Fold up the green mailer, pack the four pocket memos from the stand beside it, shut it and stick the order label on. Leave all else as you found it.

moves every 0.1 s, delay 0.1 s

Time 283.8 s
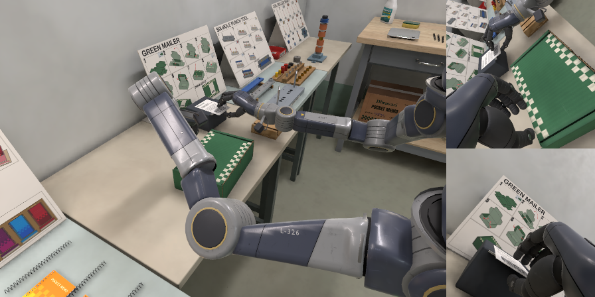C536 R502631492431557544452418530022t515528624i521565625m504565625r488564622l473567610e627628443 L476616412490599505457500410030t515475625i521431625m504431626r488430622l473428609e501595327

Rt500503500i500496500m500496500r500495500l500494500
Rt500503500i500496500m500496500r500495500l500494500
Rt500503500i500496500m500496500r500495500l500494500
Rt500503500i500495500m500496500r500495500l500494500
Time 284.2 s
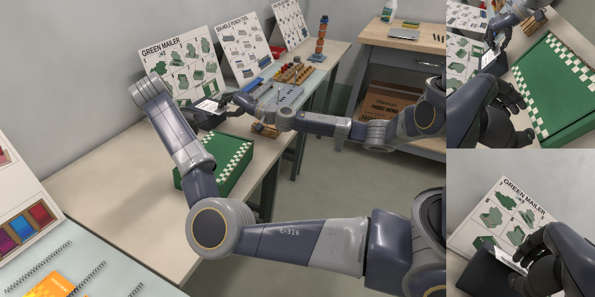C536 R502631492431557544452418531013t515531624i521560625m504560625r488558622l473560610e627628443 L476616412490599505457500410030t515475625i521431625m504431626r488430622l473428609e501595327

Rt500503500i500495500m500496500r500495500l500494499
Rt500504500i500495500m500496500r500495500
Ri500495500m500495500
Rt499504500i500495500m500495500
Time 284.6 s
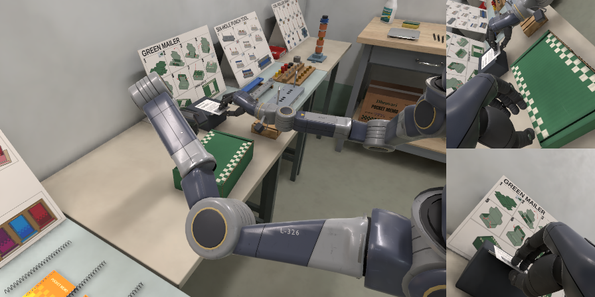C536 R502631492431557544452418531005t516535624i521555626m504555625r488552622l473553609e627628443 L476616412490599505457500410030t515475625i521431625m504431626r488430622l473428609e501595327

Rt500502499i500498499m500500499r500497500l500498500
Rt501509497i500496498m500499498
Rt502515495i499493497m500497498
R502498497t501516494i499492496r500497498
